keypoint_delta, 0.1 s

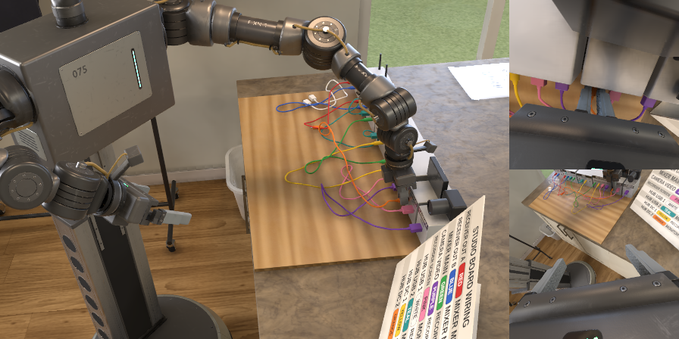R -209 670 764, 51 66 55, 73 0 -68, 110. L 333 964 1084, 18 98 2, 7 0 -100, 11. Base. Camera 1028, -4 62 79, 100 6 0

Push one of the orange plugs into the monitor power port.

R500500500 L500500500501501485499500515 B500500500
